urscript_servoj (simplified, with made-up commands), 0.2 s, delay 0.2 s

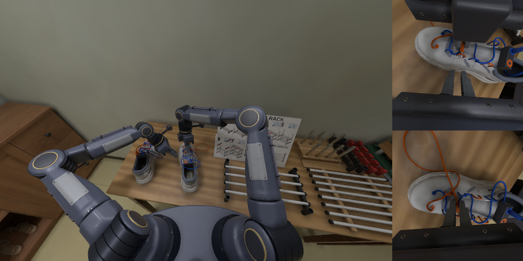R joints -11 67 34 69 -38 83 122, 459 49 906, -31 -4 -95, -88 -36 30, 7. L joints 52 66 74 107 -58 63 -20, 435 119 902, -7 -53 -84, -88 -36 30, 13. Torso joints 526. Base. Head 0 49. Camera 52 1 1538, 66 0 -75, 0 -100 0
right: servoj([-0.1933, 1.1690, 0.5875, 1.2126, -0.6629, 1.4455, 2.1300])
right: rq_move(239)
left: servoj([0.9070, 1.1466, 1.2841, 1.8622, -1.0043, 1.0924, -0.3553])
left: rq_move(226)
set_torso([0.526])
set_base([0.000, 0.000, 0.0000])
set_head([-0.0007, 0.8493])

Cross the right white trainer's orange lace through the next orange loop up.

right: servoj([-0.1514, 1.1750, 0.6154, 1.2263, -0.6205, 1.4018, 2.1145])
right: rq_move(255)
left: servoj([0.9035, 1.1872, 1.2685, 1.8920, -1.0330, 0.9889, -0.3281])
set_base([0.000, 0.000, -0.0001])
set_head([0.0005, 0.8494])
